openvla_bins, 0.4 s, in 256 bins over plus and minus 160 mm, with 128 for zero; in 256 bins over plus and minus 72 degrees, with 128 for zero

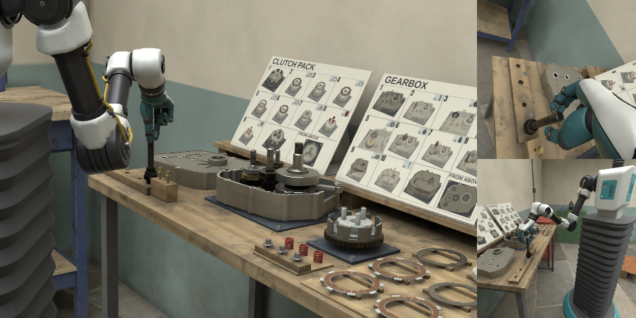R -224 -58 1877, -2 97 23, 7 -23 97, 28, tips 15 25 124, 23 68 126, 6 68 125, -10 40 66, -22 39 60. Base. Camera 534, 3 -97 -23

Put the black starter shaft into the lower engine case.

128 128 128 128 128 128 46 128 132 128 128 123 128 128 124 128 128 128 128 128 128 128 128 128 128
